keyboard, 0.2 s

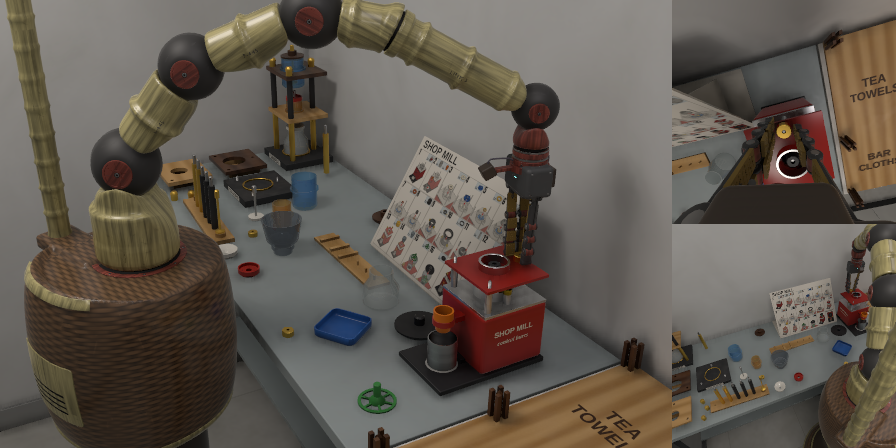R 336 691 1325, -1 100 0, 24 0 -97, 30. Camera 907, -1 43 90, 100 2 0

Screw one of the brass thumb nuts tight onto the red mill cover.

> d1 f1 w1 q22 x12
